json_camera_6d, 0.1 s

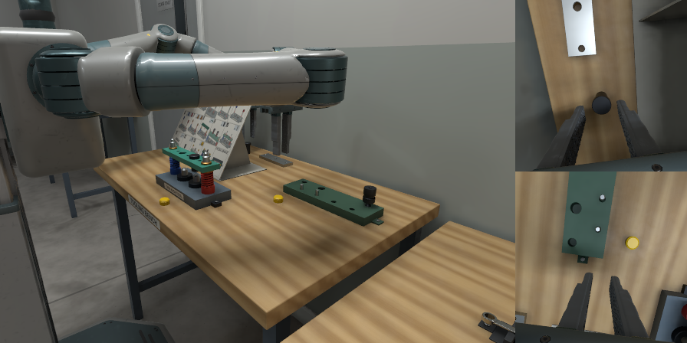R 71 -65 991, 0 94 33, -77 21 -60, 26. L -44 -155 1411, 0 95 33, -77 21 -60, 48. Base. Camera 399, 0 -94 -33
{"right": {"position": [0.071, -0.065, 0.991], "rotation": [0.637, 0.252, -0.728, -0.770, 0.212, -0.601], "gripper": 0.026}, "left": {"position": [-0.044, -0.155, 1.411], "rotation": [0.635, 0.251, -0.731, -0.772, 0.208, -0.600], "gripper": 0.048}, "base": [0.000, 0.000, 0.000]}

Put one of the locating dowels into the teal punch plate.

{"right": {"position": [0.071, -0.065, 0.992], "rotation": [0.637, 0.251, -0.728, -0.770, 0.212, -0.601], "gripper": 0.026}, "left": {"position": [-0.045, -0.139, 1.416], "rotation": [0.636, 0.250, -0.730, -0.772, 0.208, -0.601], "gripper": 0.048}, "base": [0.000, 0.000, 0.000]}
